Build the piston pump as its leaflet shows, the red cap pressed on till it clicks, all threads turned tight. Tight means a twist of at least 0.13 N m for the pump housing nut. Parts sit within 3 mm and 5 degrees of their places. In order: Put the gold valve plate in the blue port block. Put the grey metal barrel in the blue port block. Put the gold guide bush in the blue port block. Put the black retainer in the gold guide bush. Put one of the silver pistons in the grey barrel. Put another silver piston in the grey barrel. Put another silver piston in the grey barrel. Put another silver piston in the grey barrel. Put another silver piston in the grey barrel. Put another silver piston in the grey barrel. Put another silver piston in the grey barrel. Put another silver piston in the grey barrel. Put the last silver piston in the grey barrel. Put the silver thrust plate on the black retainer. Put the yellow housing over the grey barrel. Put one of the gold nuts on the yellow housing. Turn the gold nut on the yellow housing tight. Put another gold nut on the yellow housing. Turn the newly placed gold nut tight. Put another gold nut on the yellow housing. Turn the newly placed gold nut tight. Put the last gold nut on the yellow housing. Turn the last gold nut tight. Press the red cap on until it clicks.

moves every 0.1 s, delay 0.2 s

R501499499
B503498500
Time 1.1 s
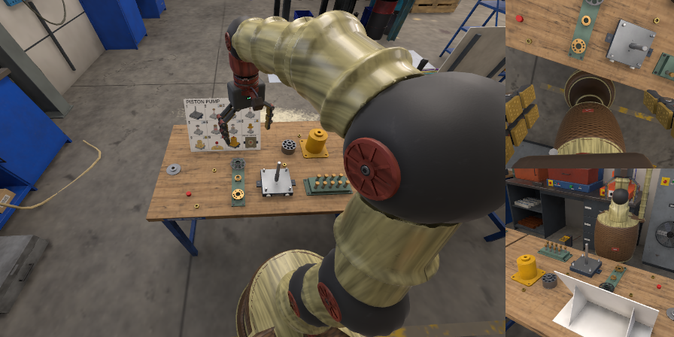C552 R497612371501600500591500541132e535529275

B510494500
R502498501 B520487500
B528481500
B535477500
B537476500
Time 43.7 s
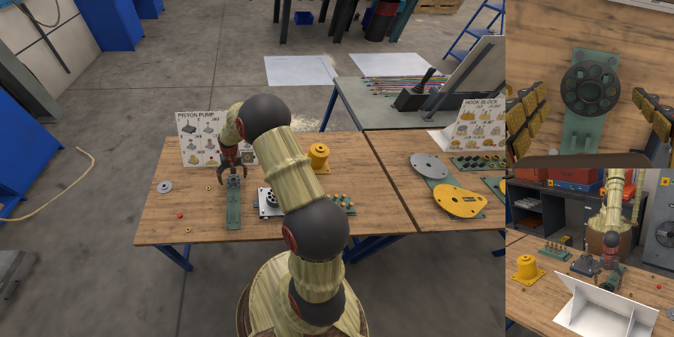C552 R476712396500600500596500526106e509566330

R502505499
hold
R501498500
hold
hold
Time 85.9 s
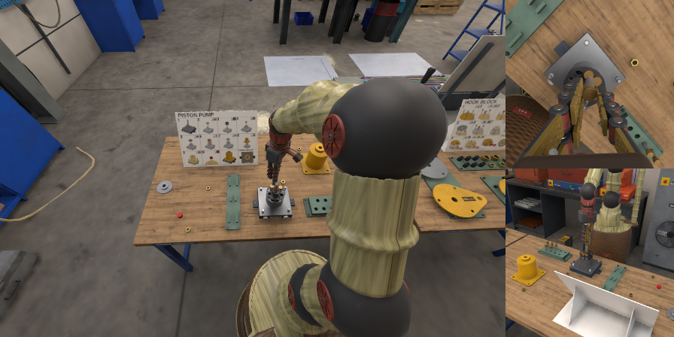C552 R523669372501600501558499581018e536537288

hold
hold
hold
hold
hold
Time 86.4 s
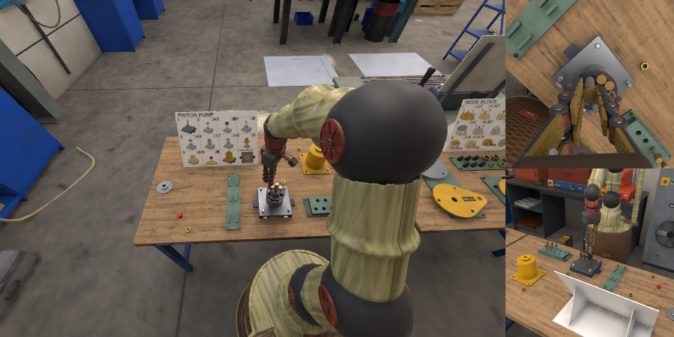C552 R520671369500600500558500582018e535537288

R502499499
hold
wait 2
R501502499
R501506499
R501510499
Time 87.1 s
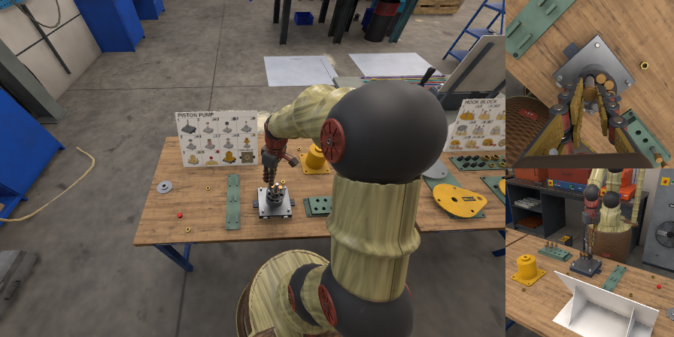C552 R520671369500600500558500582018e535537288

R501512499
R501515499
R501516499
R500515499
R500512499
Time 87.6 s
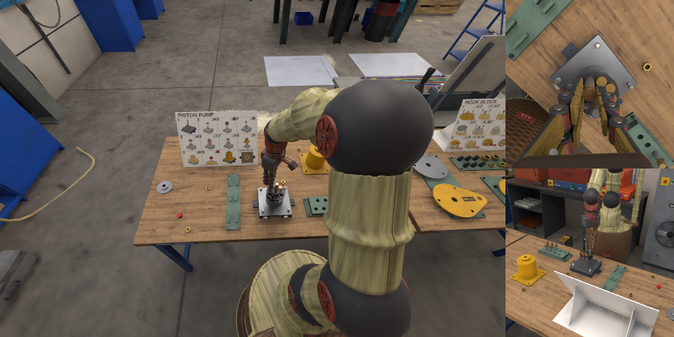C552 R520677369500600500558500582018e535538291

R501513499
R501514499
R501513499
R501508500
R501503499
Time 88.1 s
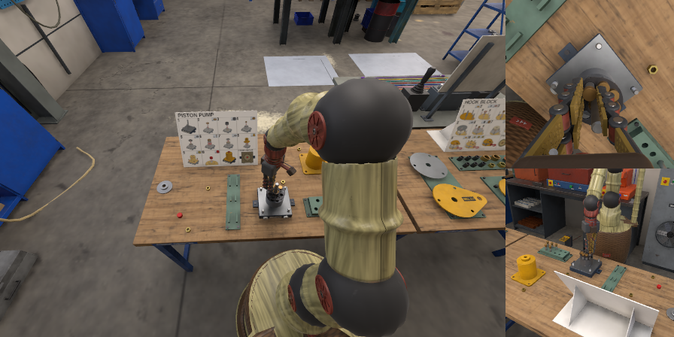C552 R520685369500600500558500582018e534541297

hold
hold
R501499499500499499510
hold
hold
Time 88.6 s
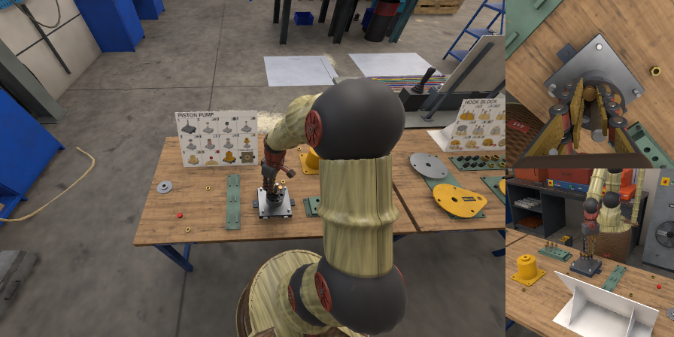C552 R520687369499600500558500582018e534542298

hold
hold
hold
hold
hold
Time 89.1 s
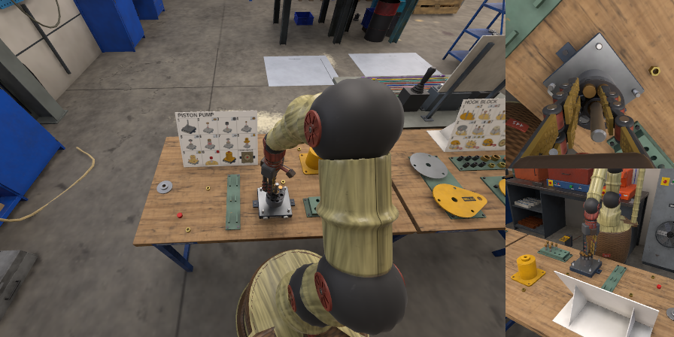C552 R520688369500600500557500582028e533542298

R500492500
R500485500
R501474500
R501466498500501500500
R501460499500506500500
R501461499500511500500
R503461500499516500500
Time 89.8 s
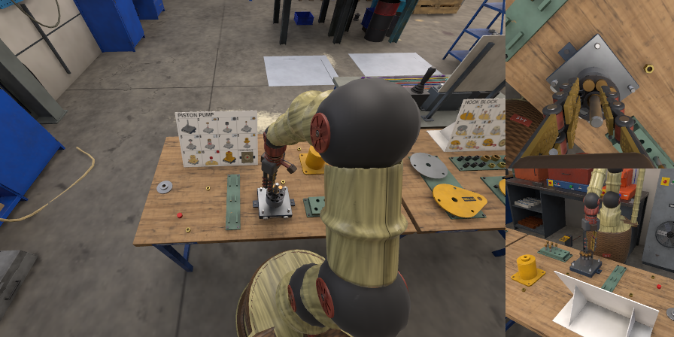C552 R520679369500600500558499582028e534539292

R505462499499519501500
R509465498499520501500
R513471497500520500500
R517479497500519499500
R520486497500519500500
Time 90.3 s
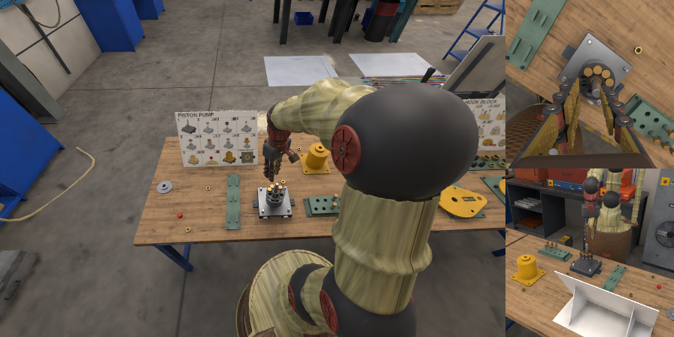C552 R522662369500600500575500566028e537534281

R523494496499519500500
R527499495499520500500
R531507494500520499500
R534513494500519499500
R537520492500519499500
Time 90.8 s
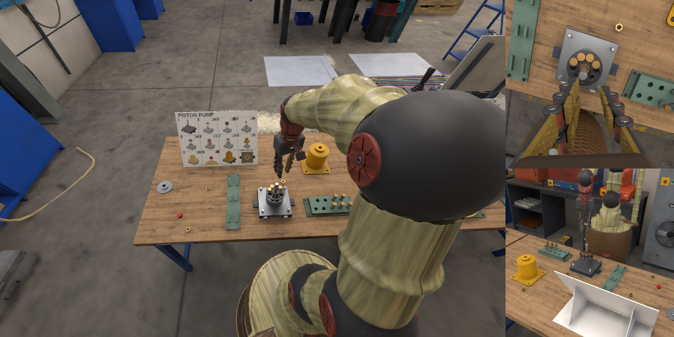C552 R532655367500600500594500534028e539533277

R539523493500519500500
R540526492500520500500
R541527492500520499500
R541527492500519499500
R541527492500519499500
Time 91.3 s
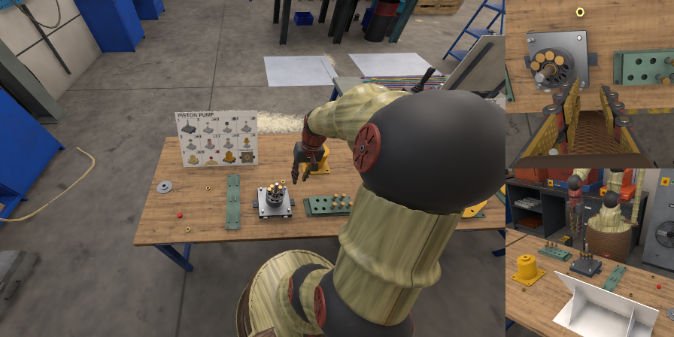C552 R550665365499600500600501501028e542535280

R541527492500519499500
R541527492500520498500
R541527492500520498500
R540526492501519499500
R539526492501518499500
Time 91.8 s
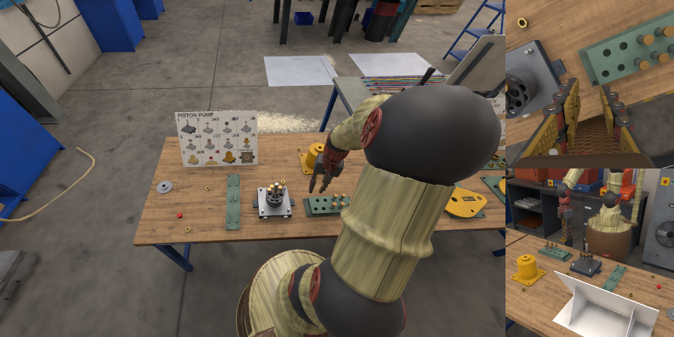C552 R571679361499600499595501468028e548538289

R538525493500518498500
R532521493500516498500
R525517494500512499500
R517510496501508499500
R510506497500505499500
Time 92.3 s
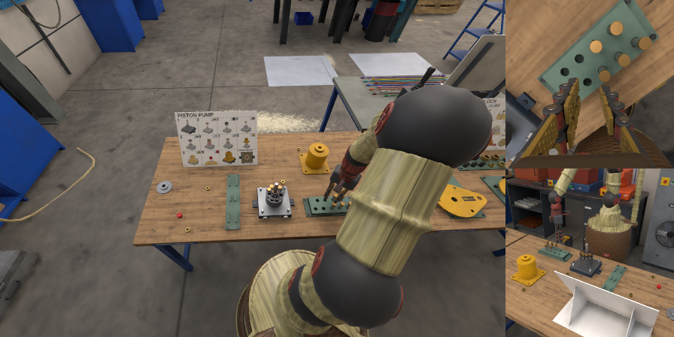C552 R589693358499600499580500440028e558544297

R504502498
R501500499500501499500
hold
R500498499
hold
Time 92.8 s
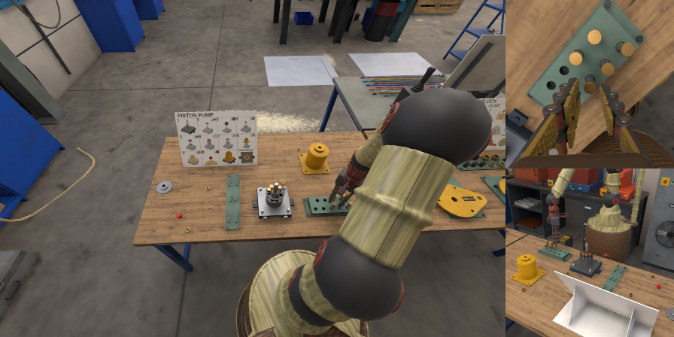C552 R595696357500600500574500433028e561546300

hold
hold
R498498499
hold
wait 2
R500502498
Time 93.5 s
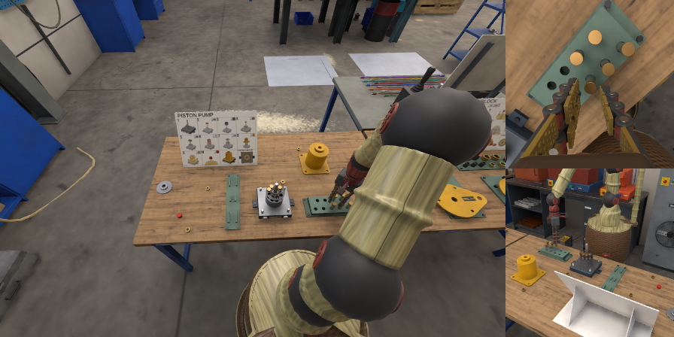C552 R595696357500600500574500433028e561546300

R500506498
R500509498
R500510499
R500508499
R500505499500500500485
R500502499
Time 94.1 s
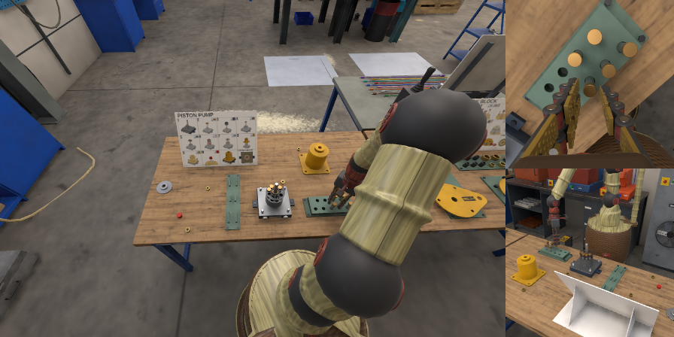C552 R595700357500600500574500433028e563548302

hold
hold
hold
hold
hold
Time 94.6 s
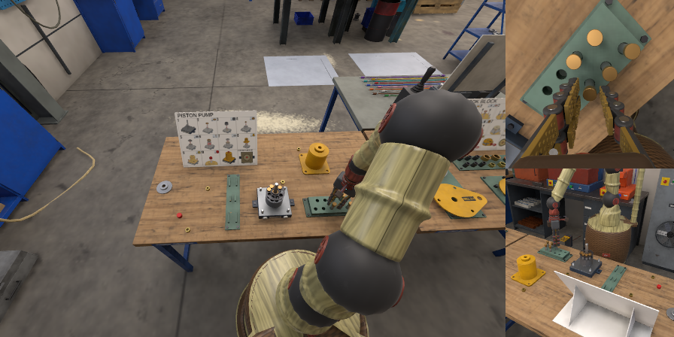C552 R595702357500600500574500433025e563549303

R499498499
R499498499501500500492
hold
hold
R500491498
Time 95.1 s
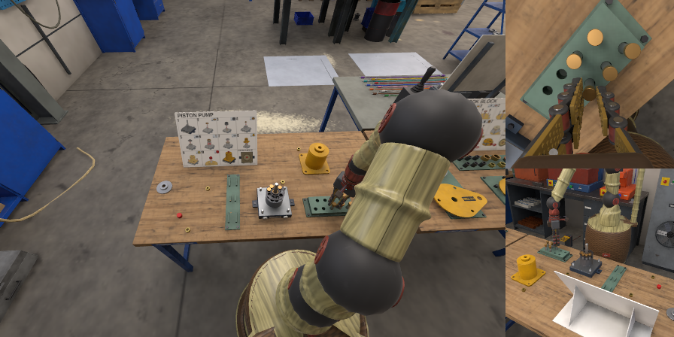C552 R595702357500600500574500433018e563549303

R500484499
R500473499
R499468499
R496470498
R490477498
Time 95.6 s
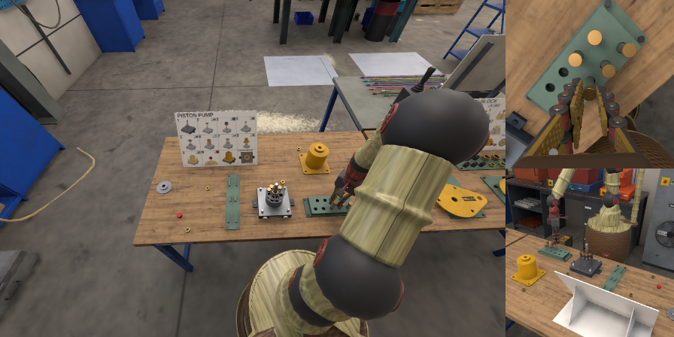C552 R595697357500600500574500433018e561546299

R477480497499501500500
R463479496499502500500
R451478494500502500500
R445478494500502501500
R444479494500503501500
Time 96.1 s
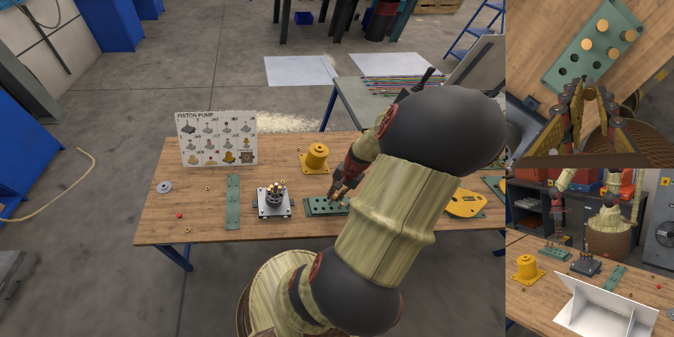C552 R586685356501600500573499432018e553540291

R444480494
R443482495500503502500
R443483498
R442485501500503502500
R442487505500503502500
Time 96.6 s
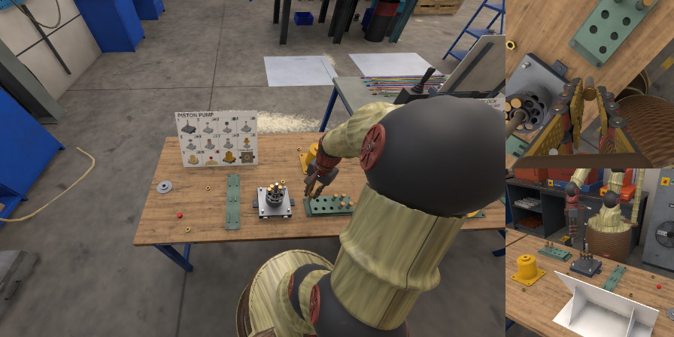C552 R559675354502600500570499429018e543536278

R444490510500503502500
R447494515500502502500
R455497518500502502500
R465500518500502501500
R478501514
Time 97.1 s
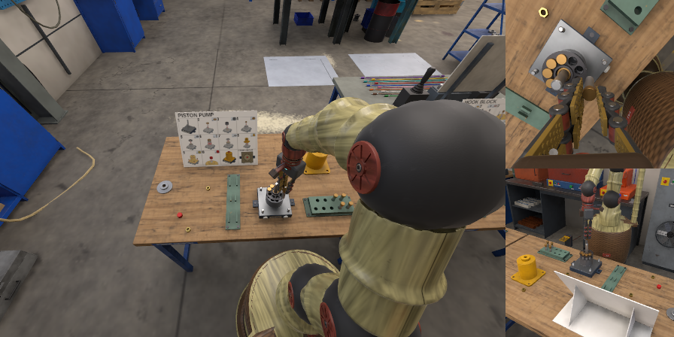C552 R531670358501600500567499426018e538535277

R487501509
R495500504
hold
hold
hold
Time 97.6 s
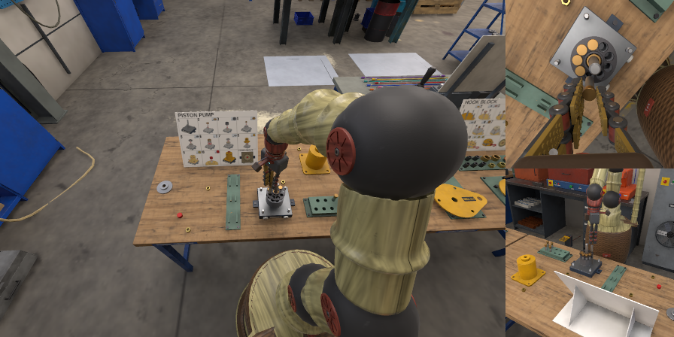C552 R520671363501600500566499425018e536536283

hold
hold
R502498500
hold
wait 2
R501503499
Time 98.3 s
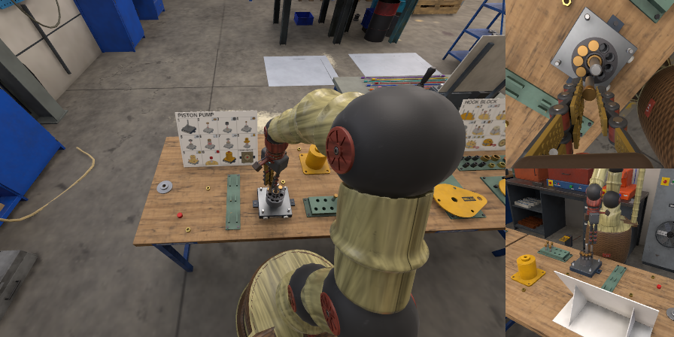C552 R520671364500600500566500425018e536536284

R501507499
R501511498
R501511499
R501514499
R501516499
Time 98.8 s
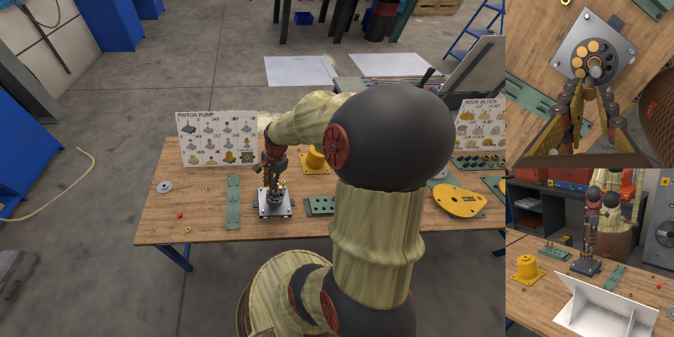C552 R521674364500600500566500425018e535537285

R501516499
R501513499
R501513499
R501514498
R501513499
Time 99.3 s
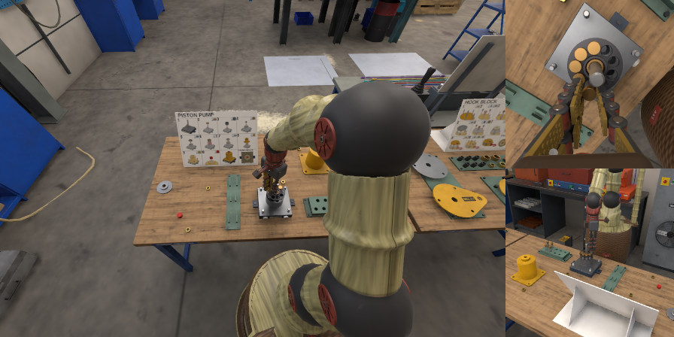C552 R521682364500600500566500425018e534539291

R501508499
R501503499
hold
hold
hold
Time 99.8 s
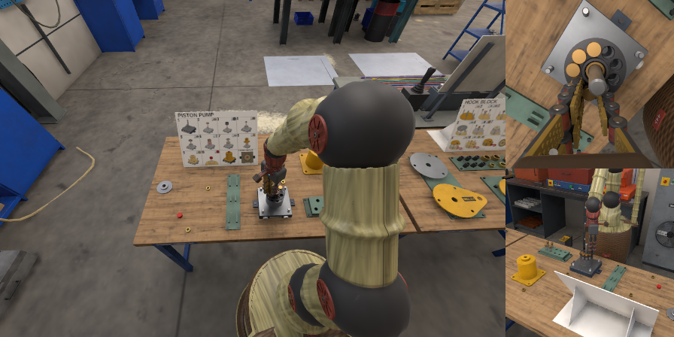C552 R521688364500600500566500425018e534541294

hold
R500499499500500500511
hold
hold
hold
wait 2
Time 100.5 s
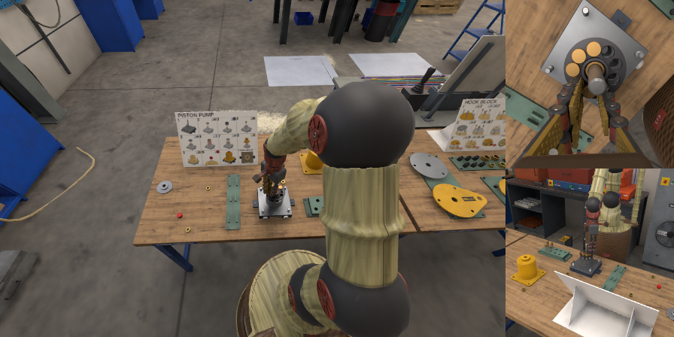C552 R521688364500600500566500425022e534541294

hold
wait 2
R501493499
R501486499
R501474500
R502466500
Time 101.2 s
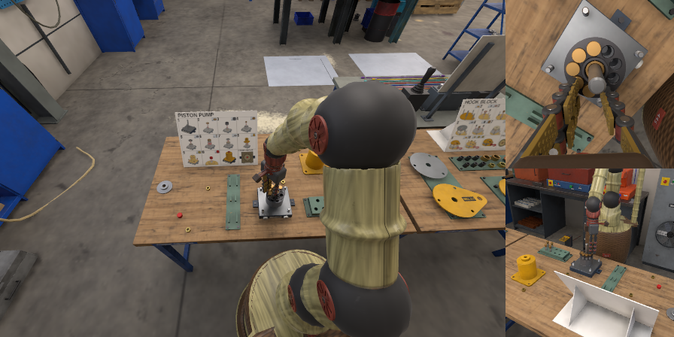C552 R521687364500600500566500425029e534541294

R505459500
R512459499499498500500
R525468501499497500500
R538481502499496500500
R549497503500496500500
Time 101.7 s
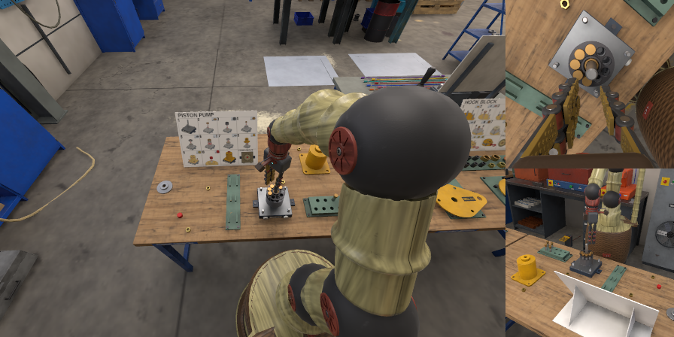C552 R524669364500600500567500426029e536536283

R553507503500496500500
R554516502500497499500
R552521502500497499500
R551524502
R551524501500497499500
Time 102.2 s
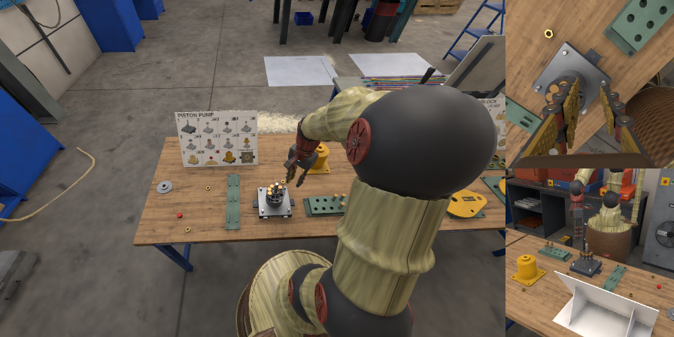C552 R547670365499600500571501430029e541536283

R551524501
R551524501500497498500
R550523501501497498500
R550523501501497498500
R549523501
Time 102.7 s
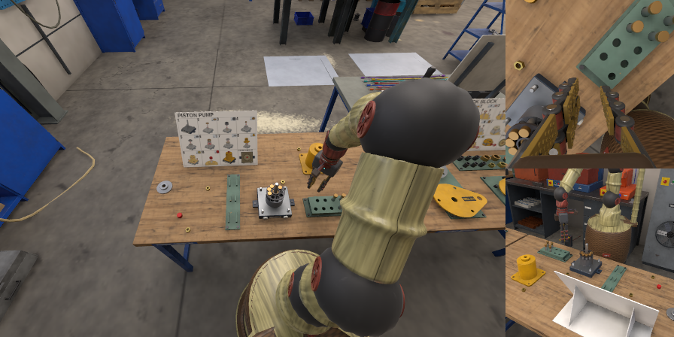C552 R572683367499600499574500433029e549540294

R546522501500498499500
R539519501500498499500
R531515500500498498500
R521510500
R512505499
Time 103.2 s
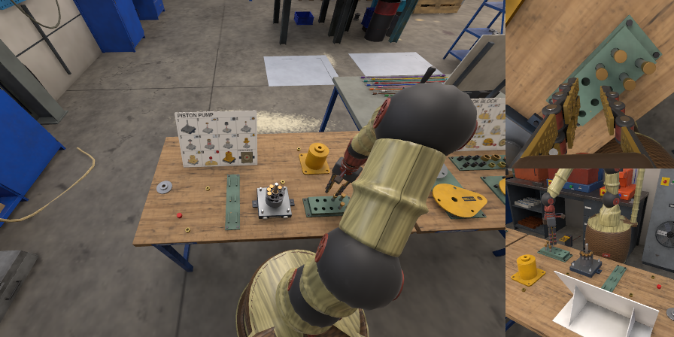C552 R594694368499600500577501436029e561547304

R506501499501499499500
hold
hold
hold
hold
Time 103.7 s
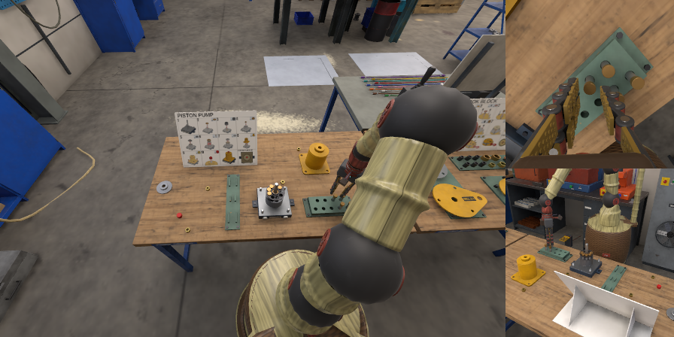C552 R599696368500600500578500437029e565549306

hold
R499499498
R498499498
hold
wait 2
R500501499
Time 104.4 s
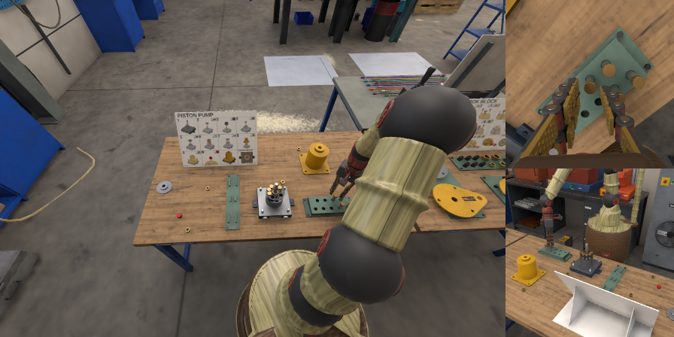C552 R599696368500600500578500437029e564549306

R500505499
R500509499
R500509499
R499507499
R499505498500500500484
hold
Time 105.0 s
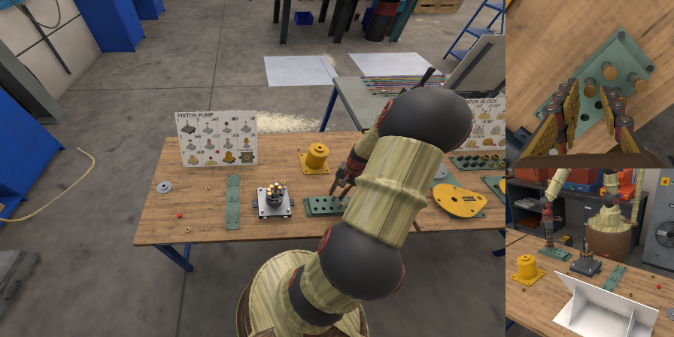C552 R599700368500600500578500437029e566551308

hold
hold
hold
R500499499
hold
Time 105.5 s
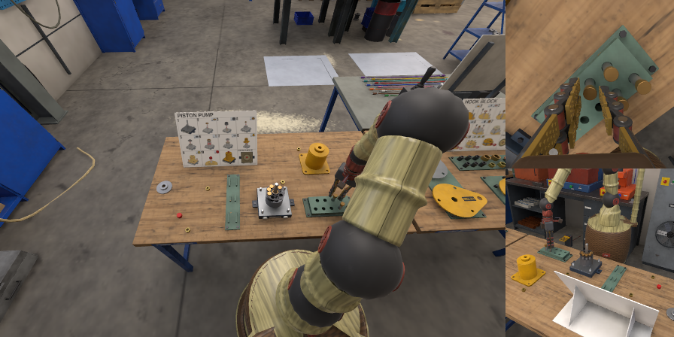C552 R599701368500600500578500437022e566552309

hold
R499499499500500500492
hold
hold
R499492499
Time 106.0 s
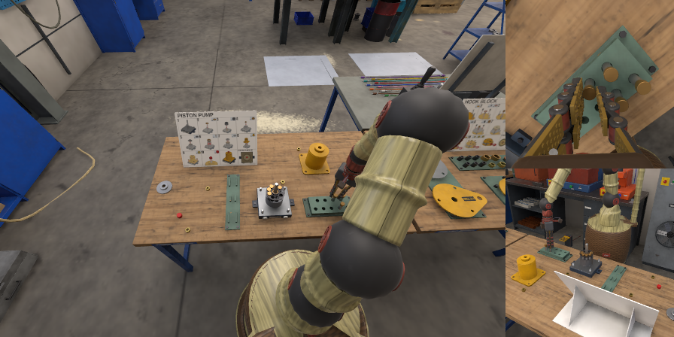C552 R599701368500600500578500437018e566552310

R499485499
R500474499
R499468498
R497470498500499500500
R491476498500498500500
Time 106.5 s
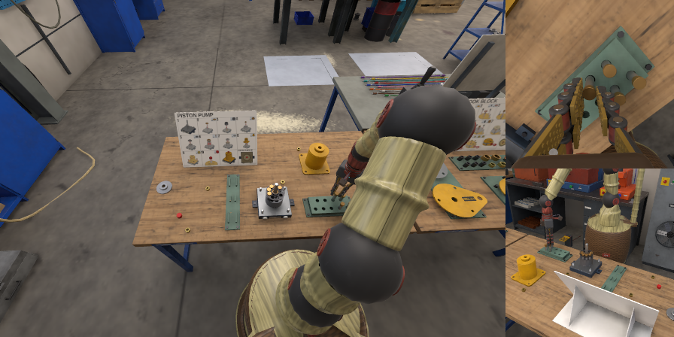C552 R599697368500600500578500437018e565549307

R478481497500495500500
R464481496500493500500
R451482494500490500500
R445481493500489501500
R443482493500489501500
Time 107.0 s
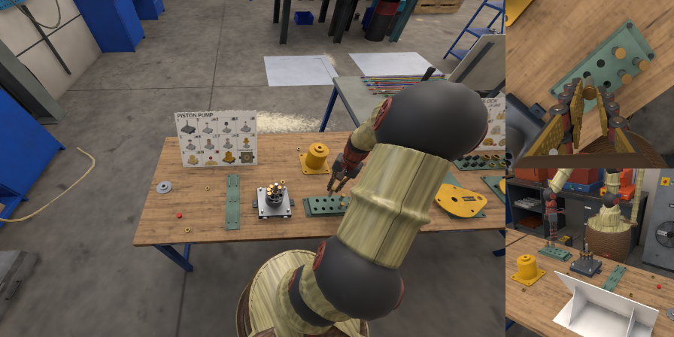C552 R591685367501600500581500442018e557543299

R443483493500490501500
R443484493500490501500
R443484493499490502500
R443484493499489502500
R443485493500489502500
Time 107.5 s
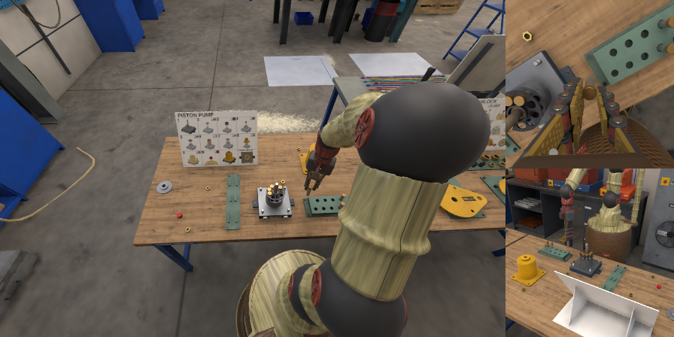C552 R561677364501600500591499459018e545538288

R444486493500489501500
R446487493500490501500
R453490495500491501500
R461495496500492502500
R475500497500494502500
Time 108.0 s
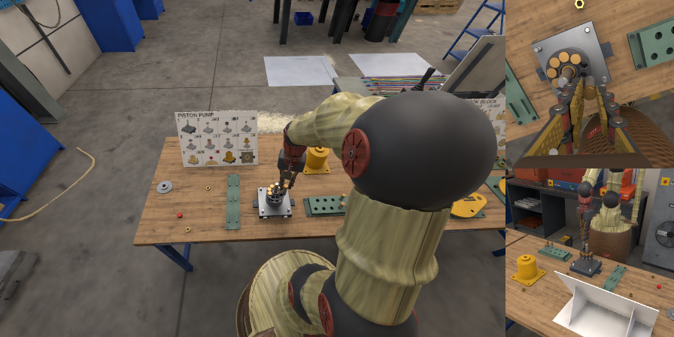C552 R533670361502600500597498476018e539535281

R486502498500496502500
R495502498
R499500499
hold
hold
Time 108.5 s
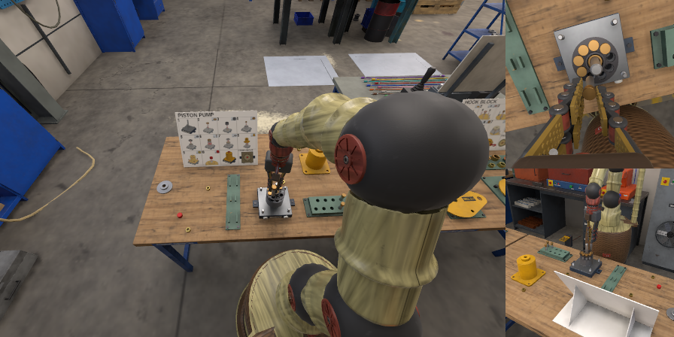C552 R524671360500600500599500484018e537535280

hold
hold
R502498500
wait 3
R501503499
R501507499
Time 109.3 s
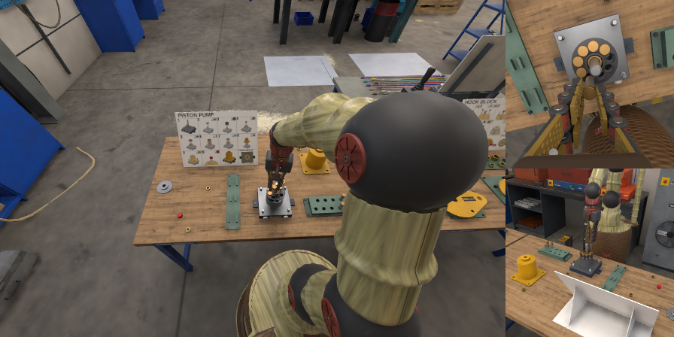C552 R524671360500600500599500484018e537535280

R501511499
R501511499
R501514499
R501516499
R501515499
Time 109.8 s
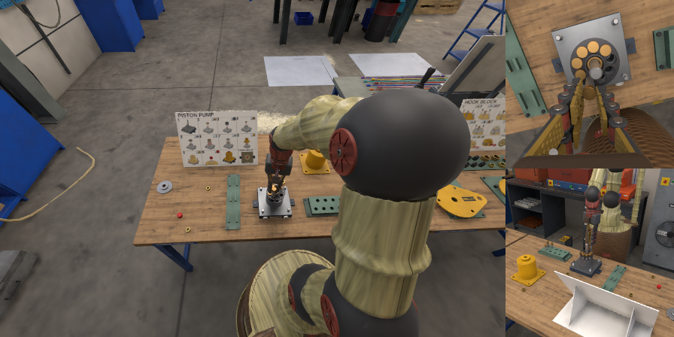C552 R524676360500600500599500484018e536536283

R501513499
R501513498
R501514498
R501512498
R501509499
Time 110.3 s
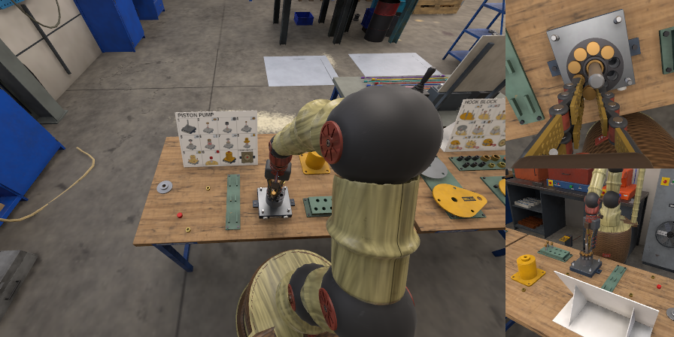C552 R524683360500600500599500484018e536539288

hold
hold
hold
hold
hold
